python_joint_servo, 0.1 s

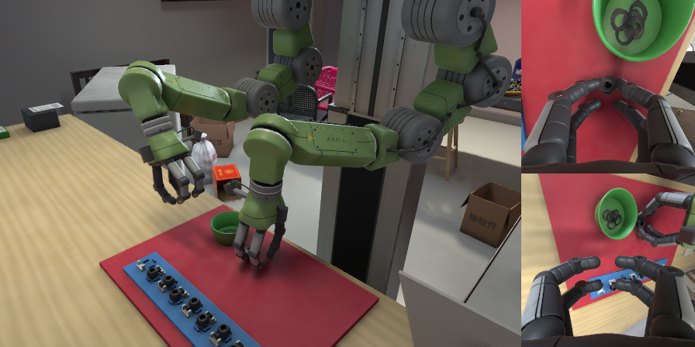R joints 3 -24 79 57 149 147 38, 462 -107 110, -2 43 -90, -2 90 43, 18, tips 19 -17 130, 18 17 131, -18 17 130, -18 -16 130. L joints -22 -41 83 61 48 -123 76, 398 47 27, 2 -10 -99, -98 -18 0, 18, tips 19 16 147, 18 -18 147, -18 -19 147, -18 16 147. Torso joints 688. Base. Camera 808 474 508, -62 -64 -45, -72 70 0
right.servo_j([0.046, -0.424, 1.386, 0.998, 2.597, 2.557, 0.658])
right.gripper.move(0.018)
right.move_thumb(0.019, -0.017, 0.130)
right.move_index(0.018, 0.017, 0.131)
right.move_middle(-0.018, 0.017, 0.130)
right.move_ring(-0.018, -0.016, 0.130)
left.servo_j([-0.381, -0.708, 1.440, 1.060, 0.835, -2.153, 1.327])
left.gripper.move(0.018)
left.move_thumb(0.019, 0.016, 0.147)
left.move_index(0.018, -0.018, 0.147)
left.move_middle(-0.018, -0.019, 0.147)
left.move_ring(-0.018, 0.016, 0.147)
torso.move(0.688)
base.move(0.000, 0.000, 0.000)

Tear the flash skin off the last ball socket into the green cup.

left.servo_j([-0.380, -0.708, 1.438, 1.059, 0.836, -2.151, 1.326])
left.gripper.move(0.003)
left.move_thumb(0.019, 0.010, 0.144)
left.move_index(0.018, -0.010, 0.144)
left.move_middle(-0.018, -0.011, 0.144)
left.move_ring(-0.018, 0.010, 0.144)
